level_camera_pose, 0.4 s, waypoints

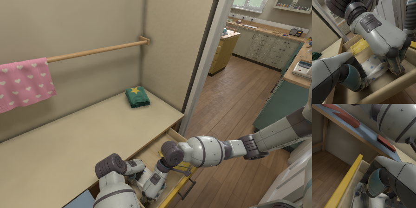R 73 794 302, 0 100 0, -69 0 -72, 0, tips 19 45 152, 29 63 155, 8 64 154. L -14 793 385, 0 100 0, -69 0 -72, 0, tips 23 -47 153, 29 -67 155, 7 -63 153. Base. Camera 1526, 7 61 79, 99 -12 0
R518698325500600500431500428000t500500500i500500500m500500500 L496698346500600500431500428000t500500500i500500500m500500500 B500500500

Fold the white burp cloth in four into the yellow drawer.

R518699325500600500431500428024t503491500i500516500m498518501 L496698346500600500431500428023t498510499i501488499m499483501
